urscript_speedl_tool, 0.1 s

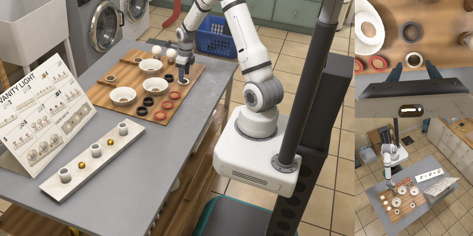R 49 958 1456, 0 100 0, 39 0 92, 63. Base. Camera 1015, 1 64 77, 100 -2 0

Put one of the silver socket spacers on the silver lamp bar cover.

speedl(in_tool([0.009, 0.008, 0.064, 0.00, 0.00, 0.00]), a=5)
rq_move(108)
set_base([0.000, 0.000, 0.00])
